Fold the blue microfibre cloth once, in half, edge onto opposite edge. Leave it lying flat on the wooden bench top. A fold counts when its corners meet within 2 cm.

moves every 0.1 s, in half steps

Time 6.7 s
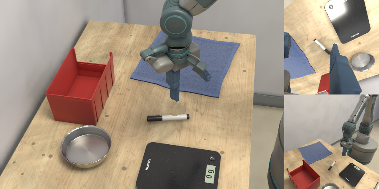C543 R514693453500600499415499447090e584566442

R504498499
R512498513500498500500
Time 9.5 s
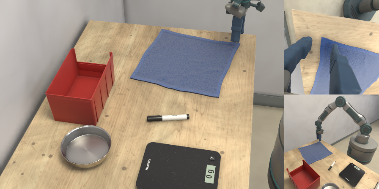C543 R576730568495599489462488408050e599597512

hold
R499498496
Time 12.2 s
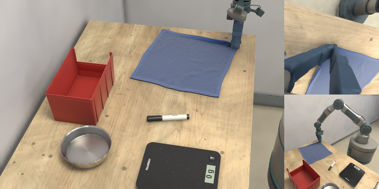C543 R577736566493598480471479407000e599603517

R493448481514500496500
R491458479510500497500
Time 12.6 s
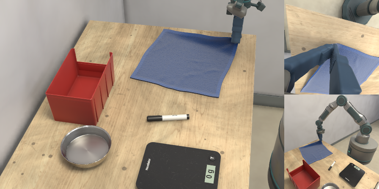C543 R575727563496599487470486405000e598594510

hold
hold
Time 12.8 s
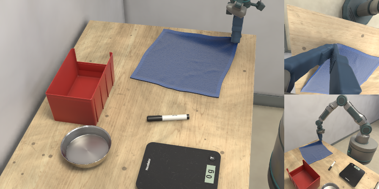C543 R575727563496599487470487405000e598594509

hold
hold
R501494496
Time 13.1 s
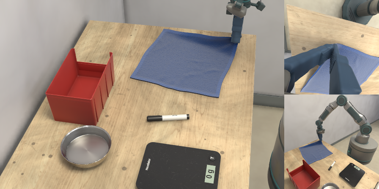C543 R576727563496599487470486405000e598594509

hold
hold
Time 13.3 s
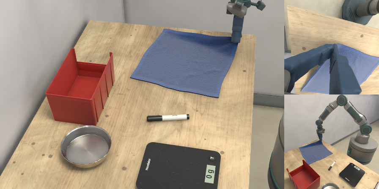C543 R576727562496599487470486405000e598594509

R499498496
hold
R499494494
R493478477502502500500
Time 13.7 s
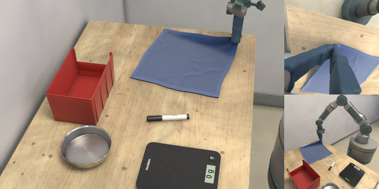C543 R576727562496599487470486405000e598594509

R484458456506502499500
R473444433510504497500
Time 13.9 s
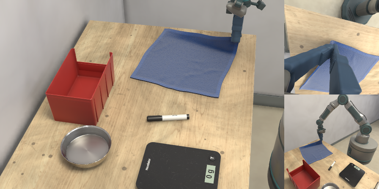C543 R574723558496599489469488406000e598589505

R467442420510504497500
R464450412510504497500
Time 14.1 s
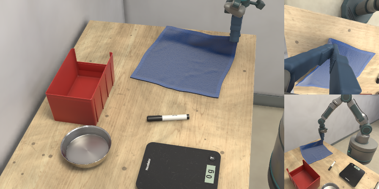C543 R571718550497600493468492406000e597583497

R465460408510504497500
R462474402510504497500
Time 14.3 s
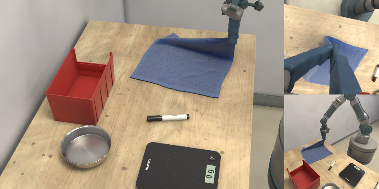C543 R567714541498600497466496406000e596577488

R462486400508504497500
R462504400508504497500
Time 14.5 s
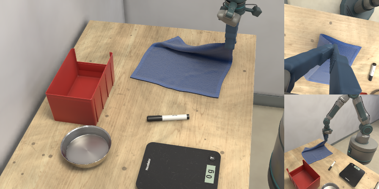C543 R563712531500600500465500406000e594573481

R463520404508504497500
R466544412508502497500
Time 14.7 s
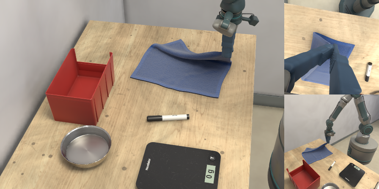C543 R559714521501600503463504407000e591572476

R472562425508502499500
R480574444504502499500
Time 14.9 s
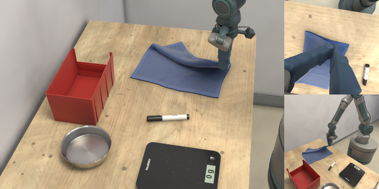C543 R556721513503600507463507407000e586574475

R486574459
R492562473
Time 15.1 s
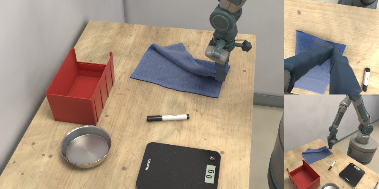C543 R555729509503600507463508408000e580578478

R495544480
R499522490
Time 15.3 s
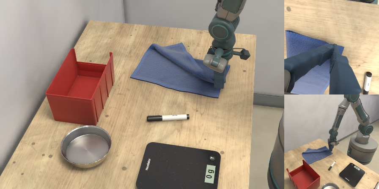C543 R554734507503600507462508408000e576581480

hold
R502498500
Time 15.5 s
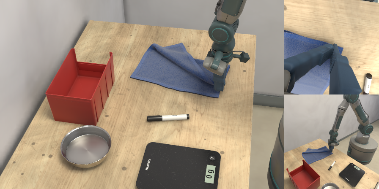C543 R554735507503600507462507408000e575582480

hold
hold
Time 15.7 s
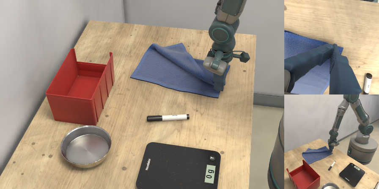C543 R554735507503600507462507408000e575582480

hold
R504498499
R504498501
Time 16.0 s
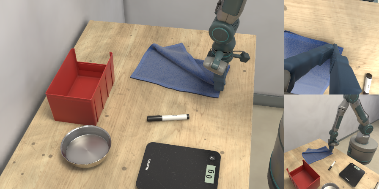C543 R554735507503600507462507408000e575582480

hold
hold
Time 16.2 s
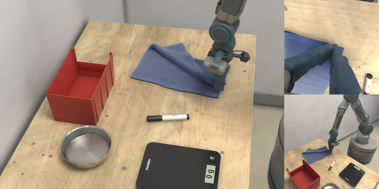C543 R554735507503600507462507408000e575582480

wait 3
R496500486
R492502473
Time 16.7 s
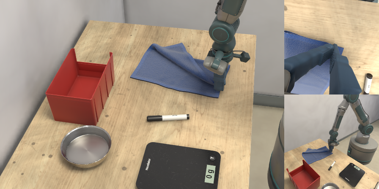C543 R554735506503600507462507408000e575582480

R489504465
R492502469500498500532
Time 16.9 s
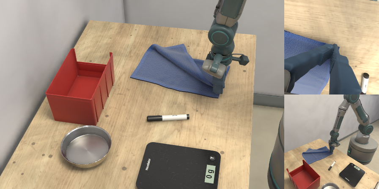C543 R552736503503600507462508408000e573582478

R495500480
hold
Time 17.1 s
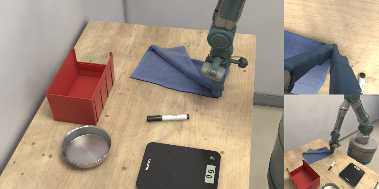C543 R552736501503600507463508407000e572582477

hold
hold
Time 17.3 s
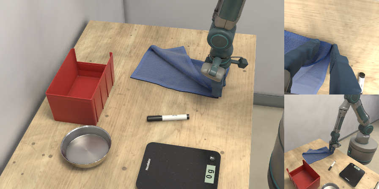C543 R551736500503600507463508407032e572582477

hold
R501496496
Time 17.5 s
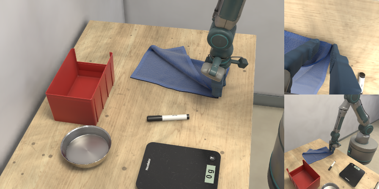C543 R551736501503600507463507407032e572582477

R496478486
R487458482500502502504
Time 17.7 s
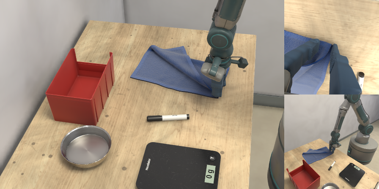C543 R551735500503600507463507407032e573581476

R478440503498510502500
R469434539496520503506
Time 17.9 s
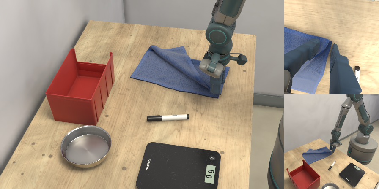C543 R549729499502600507461507408032e576577472

R466446573497530505500
R466464593495534505500
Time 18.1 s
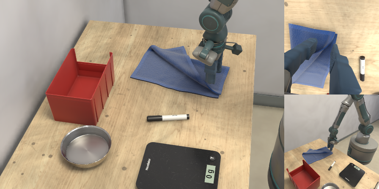C543 R545723506501600505452505413038e579576473

R467478601495536505500
R468484603495538507504
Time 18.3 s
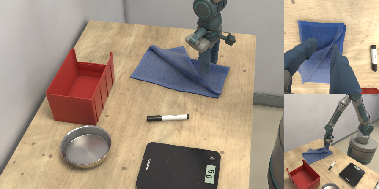C543 R541720516500600502441502419038e579578478

R469490601497538506500
R470496603497536506503
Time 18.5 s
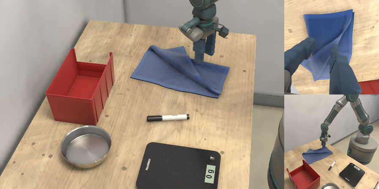C543 R538719527498600500430499428042e579581483

R468500603497536506500
R468504603497538506500
